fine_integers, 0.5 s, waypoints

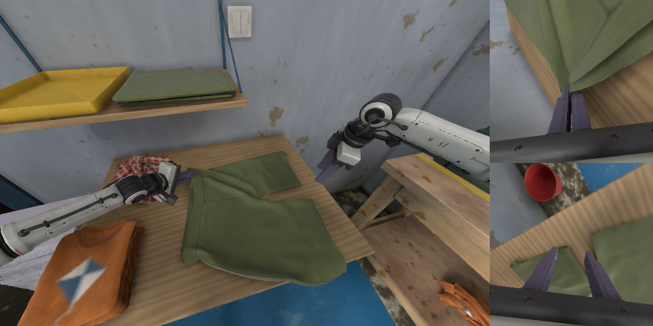R 517 -309 962, 21 11 -97, -87 47 -14, 50. L 634 156 874, 70 -43 -57, -44 37 -82, 3. Base. Head -6 43. Camera 152 -8 1373, 73 -7 -68, -10 -100 0
51684,-30919,96235,-15083,24802,-292,4985,63427,15597,87412,-10908,21645,-10771,349,0,0,0,-988,7499

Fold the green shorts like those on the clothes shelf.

58769,-30487,95130,-11500,24537,-563,5385,63461,15639,87428,-10919,21633,-10773,514,2,-1,0,-982,7499
